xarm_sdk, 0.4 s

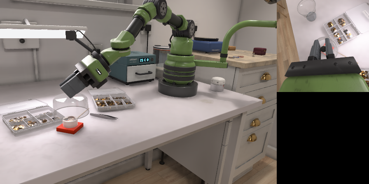R 459 -300 118, 43 -67 -60, -84 -54 0, 17. Camera 961 -44 286, -94 -13 -30, -15 99 5
arm.set_servo_cartesian([458.7, -299.8, 118.2, 180.0, -52.9, -57.2])
arm.set_gripper_position(151)

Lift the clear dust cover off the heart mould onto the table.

arm.set_servo_cartesian([450.0, -288.5, 122.3, 179.9, -52.9, -57.1])
arm.set_gripper_position(125)
